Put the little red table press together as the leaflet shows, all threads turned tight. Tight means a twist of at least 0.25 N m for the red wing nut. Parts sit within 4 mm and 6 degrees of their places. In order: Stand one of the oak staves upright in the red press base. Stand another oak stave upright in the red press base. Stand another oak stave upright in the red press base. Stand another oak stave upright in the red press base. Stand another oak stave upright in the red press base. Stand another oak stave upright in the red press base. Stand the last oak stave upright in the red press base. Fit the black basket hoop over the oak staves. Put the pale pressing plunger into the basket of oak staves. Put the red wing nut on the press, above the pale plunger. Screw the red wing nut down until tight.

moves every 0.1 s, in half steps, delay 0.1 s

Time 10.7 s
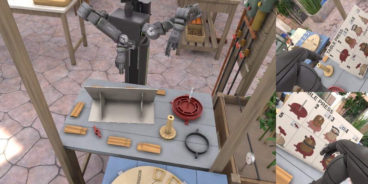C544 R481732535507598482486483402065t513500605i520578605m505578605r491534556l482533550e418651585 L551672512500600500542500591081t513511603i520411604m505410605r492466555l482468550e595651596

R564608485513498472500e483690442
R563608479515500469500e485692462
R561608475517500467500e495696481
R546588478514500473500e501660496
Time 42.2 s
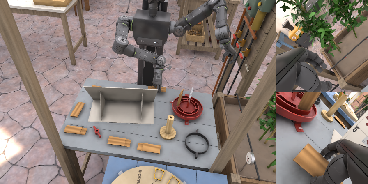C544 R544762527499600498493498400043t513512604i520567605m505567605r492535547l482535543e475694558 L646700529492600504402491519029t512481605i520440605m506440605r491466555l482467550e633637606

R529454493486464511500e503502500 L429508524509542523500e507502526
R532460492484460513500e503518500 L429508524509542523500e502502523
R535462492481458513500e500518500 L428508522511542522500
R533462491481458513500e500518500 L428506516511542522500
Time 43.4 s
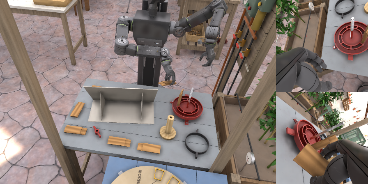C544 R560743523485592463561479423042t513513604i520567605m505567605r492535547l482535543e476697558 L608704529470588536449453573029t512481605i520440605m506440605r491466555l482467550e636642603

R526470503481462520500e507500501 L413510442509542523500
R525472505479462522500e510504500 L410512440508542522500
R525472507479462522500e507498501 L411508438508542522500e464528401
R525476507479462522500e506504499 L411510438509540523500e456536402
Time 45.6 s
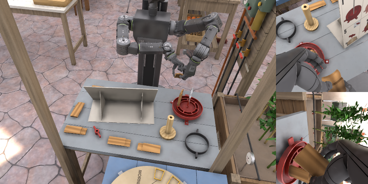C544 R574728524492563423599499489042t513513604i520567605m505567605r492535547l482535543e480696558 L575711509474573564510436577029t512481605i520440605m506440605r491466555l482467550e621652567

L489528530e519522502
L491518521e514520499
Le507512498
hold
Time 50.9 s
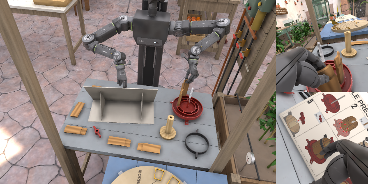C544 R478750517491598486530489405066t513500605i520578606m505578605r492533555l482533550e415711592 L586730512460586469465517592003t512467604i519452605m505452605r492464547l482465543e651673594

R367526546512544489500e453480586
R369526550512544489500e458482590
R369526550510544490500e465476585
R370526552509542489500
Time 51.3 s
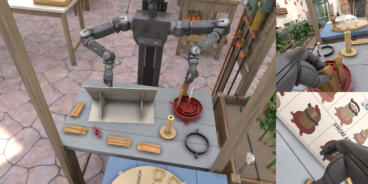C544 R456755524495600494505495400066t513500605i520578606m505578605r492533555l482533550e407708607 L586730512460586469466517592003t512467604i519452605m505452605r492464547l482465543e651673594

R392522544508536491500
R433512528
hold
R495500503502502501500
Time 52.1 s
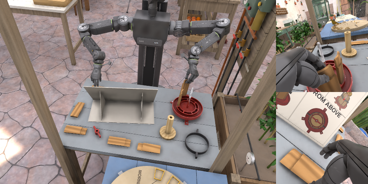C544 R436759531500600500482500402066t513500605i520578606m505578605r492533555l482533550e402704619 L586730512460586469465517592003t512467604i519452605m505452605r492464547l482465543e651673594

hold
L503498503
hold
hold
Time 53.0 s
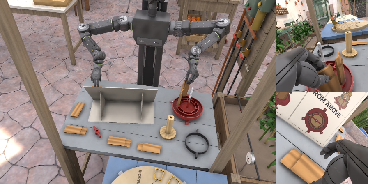C544 R436759532500600500483500402066t513500605i520578606m505578605r492533555l482533550e402704620 L587730512460586469465517592003t512467604i519452605m505452605r492464547l482465543e651673593

L505510478
L503508490
L502506501
L500506503
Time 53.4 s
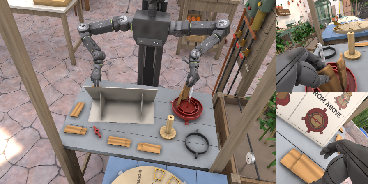C544 R436759531500600500483500402066t513500605i520578606m505578605r492533555l482533550e402704620 L587733506460585466463519591003t512467604i519452605m505452605r492464547l482465543e649673589

L502506504500502500500
L503504505502506501500t501483493i499509497
L507504501504510501500
L511502496509512502500
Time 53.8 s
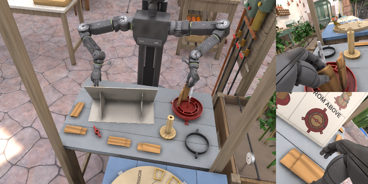C544 R436759532500600500483500402066t513500605i520578606m505578605r492533555l482533550e402704620 L588734507460585467464519591003t512467604i519452605m505452605r492464547l482465543e650674590

L509500489512508502500
L503500487514504499500
L497500485515500497500
L494500485514500496500
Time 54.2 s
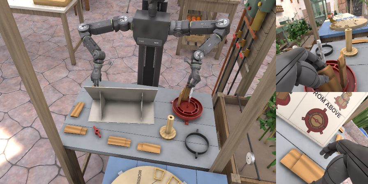C544 R436759532500600500483500402066t513500605i520578606m505578605r492533555l482533550e402704620 L589734506458586473469514594003t511468604i520452605m505452605r492464547l482465543e648671589

L490500487513500493500
L487500487513498490500
L483502486514498486500
L482502488513498484500
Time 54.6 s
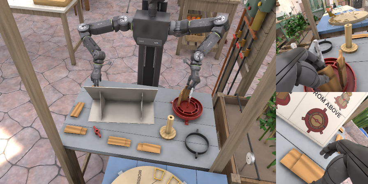C544 R436759532500600500483500402066t513500605i520578606m505578605r492533555l482533550e402704620 L588735503461590481469506595003t511468604i520452605m505452605r492464547l482465543e642662584

L486500491
hold
hold
hold
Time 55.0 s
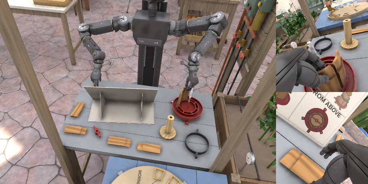C544 R436760531500600500483500402066t513500605i520578606m505578605r492533555l482533550e402704620 L585736501467593486468503595003t511468604i520452605m505452605r492464547l482465543e635656578

hold
hold
R497520500 L500502500500498500500t502482493
R497542500 L502506501502496501500
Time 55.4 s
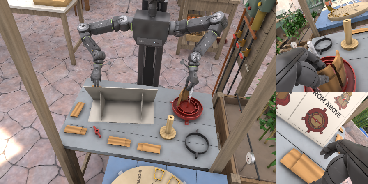C544 R436759532500600500483500402066t513500605i520578606m505578605r492533555l482533550e402704620 L585736501467593486468503595003t511468604i520452605m505452605r492464547l482465543e635656578

R496560499 L502508501502494501500
R496562499t500503500i500498500m500497500 L502508501503492500500t501486495i499507498m500507497
R496544502t500505500i500496500m500495500 Lt500495499i500502499m500503499
Lt500501500i500499500m500499500
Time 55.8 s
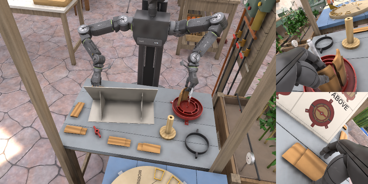C544 R436769531500600500483500402063t513501605i520577606m505577605r492533555l482533550e403707619 L586737501467593486465502594004t511468605i520452605m505452605r492464547l482465543e635657577

R500506503t500505500i500496500m500495500 Lt500501500i500498500m500499500
Rt500505500i500496500m500495500 L500494503t500501500i500498500m500498500
R502498501t500505500i500496500m500495500 L500468503t500502500i500498500m500498500e491474511
Rt500504500i500496500m500495500 L501438506t500507500i500495500m500494500r500501501l500500501e485454524
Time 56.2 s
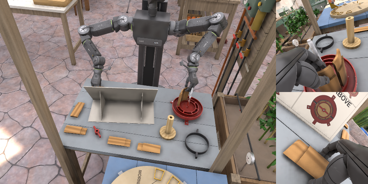C544 R435771531500600500483500402052t513507605i520572606m505571605r492533555l482533550e403708618 L586737501468594486464501593008t511470605i520450605m505450605r492464547l482465543e634657577

Rt500504500i500496500m500495500 L498414509t501508500i500493500m500493500r500500503e480438538
Rt499500500i500495500m500499500 L497410510i500495500m500495500r500501504l501502504e488450540
Ri500495500 L498434509r500503504l501502505
Rt500504500i500499500m500498500 L499464504r500502505
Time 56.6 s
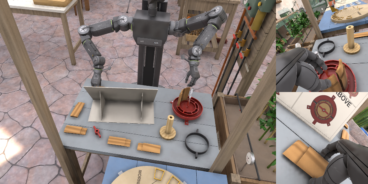C544 R435771531500600500483500402047t513509605i520568606m505568606r492533555l482533550e403708619 L585725502468594486464502593021t512477605i520444605m505443605r492464550l482465544e632649582

Rt501513499i499497500m500494499r500501499l501500499
Rt502520497i499494499m500491498r500500497l501500498 Ll500500501
Rt502521496i499491498m500490497 Lr500500502l500500501
Rt501520496i499489498m500488497l501500498 Ll500500501
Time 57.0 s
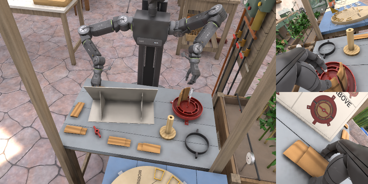C544 R435771531500600500483500402043t513512604i520567606m505567605r492534553l482533548e403708618 L585721502468594486464502593023t512478605i520443605m505443605r492466554l482467548e632647584

Rt501519497r500500498l501500498 Ll500500501
Rr500500498
Rr500500498l500500498
hold
R502498501r500500498l500500498 L502500501
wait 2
R502474501
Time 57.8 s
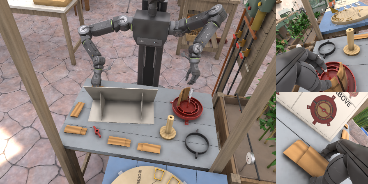C544 R436771531500600500483500402042t513512604i520567605m505566605r492533549l482533544e403708618 L585721502468594486464502593023t512478605i520443605m505443605r492466556l482467550e632647584

R502450501r500501499l500501499
R502424501
R502410501
R502398501
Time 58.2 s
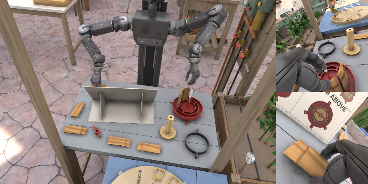C544 R436766531500600500483500402042t513512604i520566605m505566605r492534549l482533544e403706619 L585721502468594486464502593023t512478605i520443605m505443605r492466556l482467550e632647584

R500390503r499501499l500501499
R502382501
R499378502
R502376501
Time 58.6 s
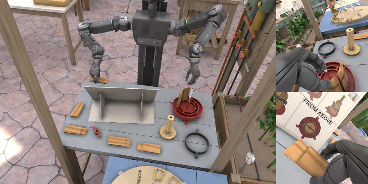C544 R436749531500600500483500402042t513512604i520566605m505566605r492534548l482534543e402701620 L585721502468594486464502593023t512478605i520443605m505443605r492466556l482467550e632647584

R502376501r500501500e501468483
R502376501e502466478
R500382503e502462478
R500416503e501472483
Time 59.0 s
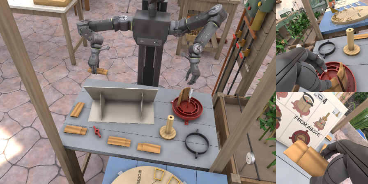C544 R436729531500600500483500402042t513512604i520566605m505566605r491535547l482535543e402696618 L585721502468594486464502593023t512478605i520443605m505443605r492466556l482467550e632647584

R500454503e502482491
hold
hold
hold
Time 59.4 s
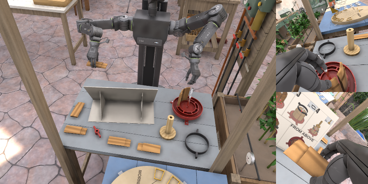C544 R436715531500600500483500402042t513512604i520566605m505566605r491535547l482535543e402692617 L585721502468594486464502593023t512478605i520443605m505443605r492466556l482467550e632647584

hold
R502498501
R502494501 L502494501
R502484501e500484497 L502484501e500490500
R500468503e501468498 L502468501e500472500
R500450503e501452498 L500450503e498454499
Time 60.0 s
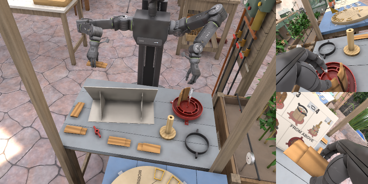C544 R436715531500600500483500402042t513512604i520566605m505566605r491535547l482535543e402692617 L585721502468594486464502593023t512478605i520443605m505443605r492466556l482467550e632646584

R500436503e501444496 L500436503e497442500
R500432503e501440496 L500432503e496438502
R502436501e501442496 L502436501e497442500
R502440501e501444496 L502440501e497444500
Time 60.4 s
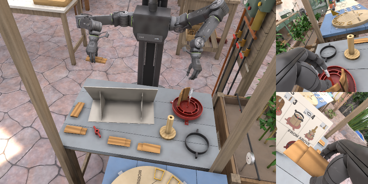C544 R436704531500600500483500402042t513512604i520566605m505566605r491535547l482535543e402683617 L585710502468594486464502593023t512478605i520443605m505443605r492466556l482467550e632638585

R502444501e500448497 L502446501e498446499
R500446503e501448498 L500446503e498448499
R500448503e501450498 L500448503e500450497
R500450503e501450498 L500448503e500450497
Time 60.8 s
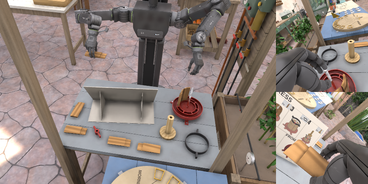C544 R436696531500600500483500402042t513512604i520566605m505566605r491535547l482535543e402674616 L585702502468594486464502593023t512478605i520443605m505443605r492466556l482467550e632629585

R500452503e500450500 L500454503e499450494
R500462503e499454502 L502464501e499456492
hold
hold
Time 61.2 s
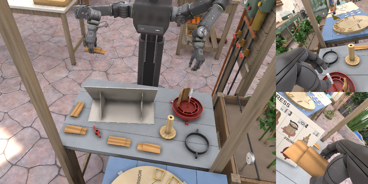C544 R436688531500600500483500402042t513512604i520566605m505566605r491535547l482535543e402666617 L585693502468594486464502593023t512478605i520443605m505443605r492466556l482467550e632620585

R502498501 L500498503
hold
hold
hold
hold
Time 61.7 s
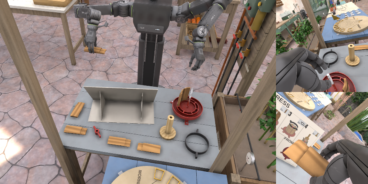C544 R436687531500600500483500402042t513512604i520566605m505566605r491535547l482535543e402664617 L585693502468594486464502593023t512478605i520443605m505443605r492466556l482467550e632619584

B505498504
B514495509
B524491516
L497502495500500500500 B533487522
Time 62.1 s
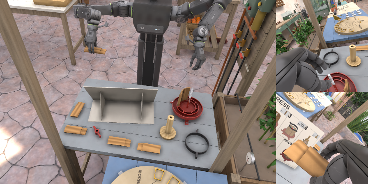C544 R436687529500600500484500401042t513512604i520566605m505566605r491535547l482535543e401664613 L586693501468593485463502593023t512478605i520443605m505443605r492466556l482467550e631619583

B541484528
B548482532
B553481536
Rt500520496i500491499m499489497r500501499 B558479539
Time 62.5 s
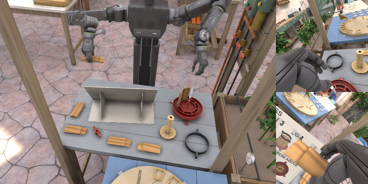C544 R437687503500600500492500400042t513512604i520566605m505566605r491535547l482535543e396664589 L588693488469593483455502589023t512478605i520443605m505443605r492466556l482467550e628619576

B561479541
B562478542
B561479541
B558479540
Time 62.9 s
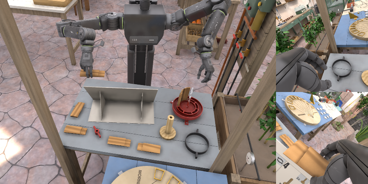C544 R442688469500600500504500400042t512512604i520566605m505566605r492536547l482535542e392664551 L594693472471594479445502584023t512478605i520443605m505443605r492466556l482467550e623619564

B554480537
L503498505 B549482533
B543484528
B535487524
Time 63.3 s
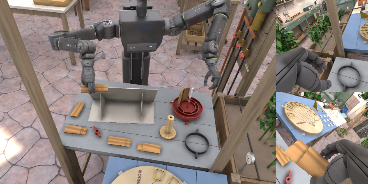C544 R450687440500600500514500401042t512512604i520566605m505566605r492536547l482535542e391664515 L601693459474594476437502578023t512478605i520443605m505443605r492466556l482467550e620619554

B526490518
B516494511
B507497505
hold
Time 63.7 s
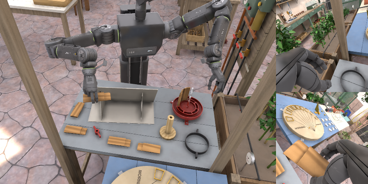C544 R454688428500600500518500402042t512512604i520566605m505566605r492536547l482535542e392664497 L604693453475594475434502575023t512478605i520443605m505443605r492466556l482467550e619619548

hold
hold
hold
hold
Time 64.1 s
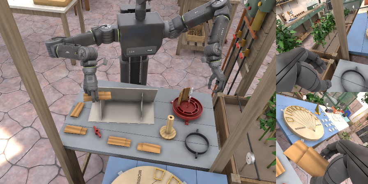C544 R454687428500600500519500402042t512512604i520566605m505566605r492536547l482535542e392664496 L605693454475593475433502575023t512478605i520443605m505443605r492466556l482467550e619619548

hold
hold
hold
R537502518508498491500e509492489 L480492528495514503500t501503500i500497500m500497500
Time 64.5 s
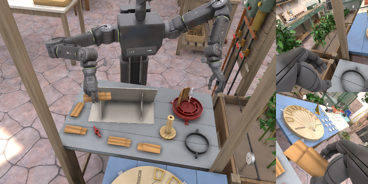C544 R454687428500600500519500402042t512512604i520566605m505566605r492536547l482535542e392664496 L605693453475593475433502575023t512478605i520443605m505443605r492466556l482467550e619619548

R574508529516496480500e516482480 L458484551490526510500
R605512542523494472500t502520497i499490499e525472469 L441478573486538514500i500497500
R615510549525494469500e529476464 L436478579485542516500
R613510551527494467500 L433478579483542515500
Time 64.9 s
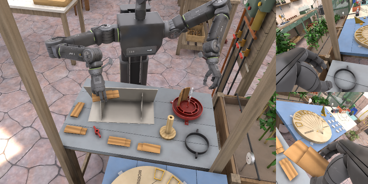C544 R466689433510599509521507403042t513512604i520566605m505566605r492536547l482535542e394662493 L598691461467591474445503583028t513481605i520440605m505440605r492466556l482467550e622621556

R612510553528494469500 L431476578483542515500
R608510554531494468500 L429478574485542516500
R606508560532496470500 L432478571485544516500e485488560
R603504566536496472500 L437478562485542516500e497510554
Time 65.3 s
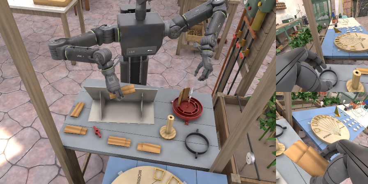C544 R486691442526593526527519405042t513512604i520566605m504566605r492536547l482535542e400661487 L586687474453585475466508594029t513481605i520440605m505440605r492466556l482467550e624625570

R600502571536496475500 L440476552483542515500
R597500574539496478500 L440476542485542516500
R595500577540498479500 L441478534485544516500
R589498580541498482500e545508467 L440478526485544516500
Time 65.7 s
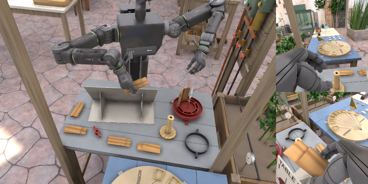C544 R502691454538581545532534412042t513512604i520566605m504566605r492536547l482535542e407662481 L575683482441578480487516598029t513481605i520440605m505440605r492466556l482467550e626632580

R582494580542498483500e545508467 L439478518483544515500
R574492583543498486500e542506470 L441478506483544515500
R570490585544498487500 L444476499483544515500
R569492587544498490500 L448476491483542515500
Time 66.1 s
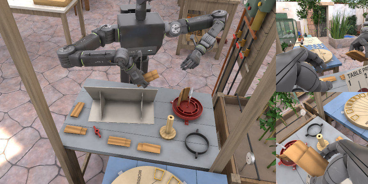C544 R517690469544564563537552423042t513512604i520566605m504566605r492536547l482535542e414663475 L565679484431571489510525596029t513481605i520440605m505440605r492466556l482467550e633652579

R565492581542498490500e551528472 L450476485483542515500
R546492558531498494500 L450478482483542515500
R523494532 L450478480485542516500
R504496511 L448478478485540516500
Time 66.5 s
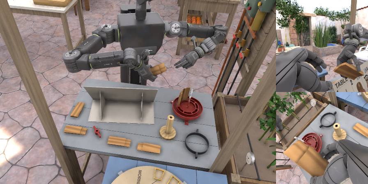C544 R527688481545547576540566436042t513512604i520566605m504566605r492536547l482535542e422667470 L557675482424565501531536588029t513481605i520440605m505440605r492466556l482467550e636670566

R496498505501500498500 L448478481486538514500
L462484487488528508500
hold
hold
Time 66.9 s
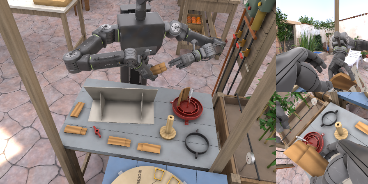C544 R527688482546545577540566437042t513512604i520566605m504566605r492536547l482535542e423667470 L550672479421560511544544578029t513481605i520440605m505440605r492466556l482467550e632686550

hold
hold
R499500502
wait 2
R499500502 L497498503
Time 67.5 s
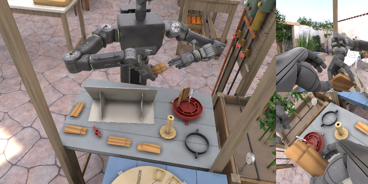C544 R527688482546545577540566437042t513512604i520566605m504566605r492536547l482535542e423667470 L549672479421560512546545577029t513481605i520440605m505440605r492466556l482467550e631687548

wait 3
L483510505503498503500
L468520508505496504500
R497500503 L458530510505496504500
L458528510503496503500
